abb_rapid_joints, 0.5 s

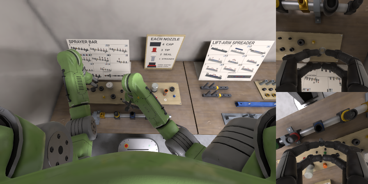R joints -40 -31 71 72 124 143 94, 350 25 136, 1 1 -100, 36 93 1, 10, tips 18 -13 130, 18 13 131, -18 7 128, -18 -7 128. L joints 15 -21 71 63 120 148 15, 455 300 158, 1 0 -100, 0 100 0, 12, tips 18 14 131, 18 -14 130, -18 -8 128, -18 7 128. Torso joints 825. Base. Head 0 63. Camera 95 1 801, 45 0 -89, 0 -100 0
T_ROB_R: MoveAbsJ [-39.6,-31.4,70.9,71.8,124.0,142.7,94.5], vmax, fine, tool0;
T_ROB_R: g_MoveTo 10.4;
T_ROB_R: Set_thumb [18.4,-13.2,130.2];
T_ROB_R: Set_index [18.4,13.2,131.1];
T_ROB_R: Set_middle [-18.4,7.5,127.9];
T_ROB_R: Set_ring [-18.4,-7.5,127.9];
T_ROB_L: MoveAbsJ [15.3,-21.4,71.1,63.5,119.7,148.0,14.7], vmax, fine, tool0;
T_ROB_L: g_MoveTo 11.9;
T_ROB_L: Set_thumb [18.4,14.1,130.7];
T_ROB_L: Set_index [18.4,-13.8,130.5];
T_ROB_L: Set_middle [-18.4,-8.4,128.0];
T_ROB_L: Set_ring [-18.4,7.2,127.8];
Set_torso [824.7];
Set_base [0.0,0.0,0.0];
Set_head [0.1,63.1];

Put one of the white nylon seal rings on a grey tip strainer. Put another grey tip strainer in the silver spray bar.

T_ROB_R: MoveAbsJ [-40.9,-34.7,72.4,73.7,122.7,144.4,94.0], vmax, fine, tool0;
T_ROB_R: g_MoveTo 0.0;
T_ROB_R: Set_thumb [18.4,-9.8,128.3];
T_ROB_R: Set_index [18.4,8.0,128.2];
T_ROB_R: Set_middle [-18.4,6.9,127.6];
T_ROB_R: Set_ring [-18.4,-6.9,127.6];
T_ROB_L: MoveAbsJ [15.3,-21.3,71.3,63.2,119.5,148.3,14.5], vmax, fine, tool0;
T_ROB_L: g_MoveTo 0.0;
T_ROB_L: Set_thumb [18.4,10.2,128.6];
T_ROB_L: Set_index [18.4,-8.9,128.2];
T_ROB_L: Set_middle [-18.4,-8.7,127.9];
T_ROB_L: Set_ring [-18.4,7.5,127.9];
Set_base [-0.1,0.0,0.0];
